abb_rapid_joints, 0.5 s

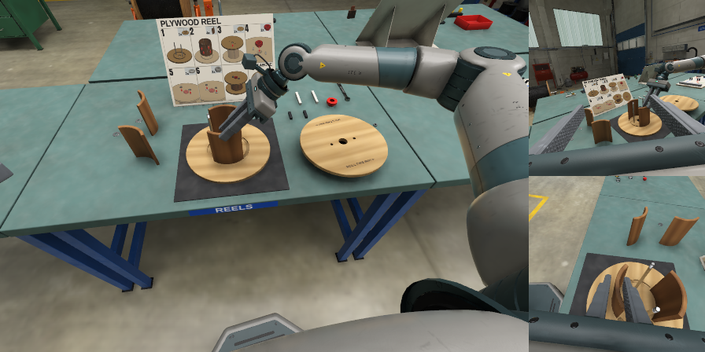R joints 85 41 -90 102 -75 47 -29, 635 -43 1007, 10 69 -72, 99 -15 -1, 24. L joints 9 32 46 144 -85 80 -5, 453 324 1200, 75 -65 -7, -65 -76 5, 128. Torso joints 730. Base. Camera 128 -19 1448, 59 -16 -79, -26 -97 0
T_ROB_R: MoveAbsJ [84.6,41.4,-90.1,101.9,-74.6,46.7,-28.8], vmax, fine, tool0;
T_ROB_R: g_MoveTo 23.5;
T_ROB_L: MoveAbsJ [8.7,31.6,46.5,143.6,-85.1,80.2,-5.0], vmax, fine, tool0;
T_ROB_L: g_MoveTo 128.0;
Set_torso [729.8];
Set_base [0.0,0.0,0.0];

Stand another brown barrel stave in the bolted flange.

T_ROB_R: MoveAbsJ [88.1,44.9,-87.1,103.2,-70.3,51.9,-29.5], vmax, fine, tool0;
T_ROB_L: MoveAbsJ [8.7,31.6,46.4,143.6,-85.1,80.2,-5.0], vmax, fine, tool0;
Set_base [-0.1,0.0,0.0];
